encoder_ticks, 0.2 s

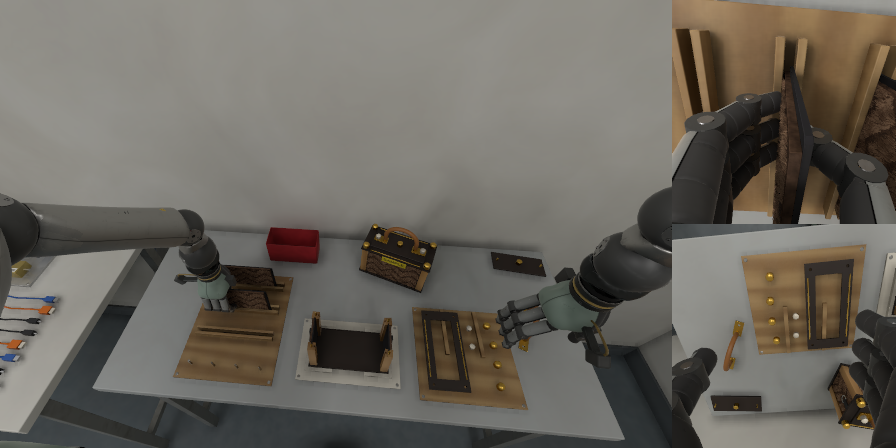R joints 117 69 -130 127 -72 -2 55, 393 -346 269, 1 1 -100, 0 100 1, 108, tips 0 -64 145, 23 62 147, 0 62 147, -23 62 147. L joints 77 44 -122 79 -48 -2 -53, 513 349 42, 0 0 -100, 100 0 0, 3, tips 0 12 145, 23 -8 147, 0 -8 147, -23 -8 147. Torso joints 928. Base. Camera 133 7 827, 66 6 -75, 9 -100 0
3381,2832,564,3498,1230,2030,2673,108,0,-64,145,23,62,147,0,62,147,-23,62,147,2929,2546,655,2945,1504,2030,1450,3,0,12,145,23,-8,147,0,-8,147,-23,-8,147,928,0,0,2048

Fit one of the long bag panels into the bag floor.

3381,2832,564,3498,1230,2030,2673,108,0,-64,145,23,62,147,0,62,147,-23,62,147,2929,2545,655,2945,1504,2030,1450,0,0,-15,129,23,8,140,0,9,139,-23,7,140,928,0,0,2048
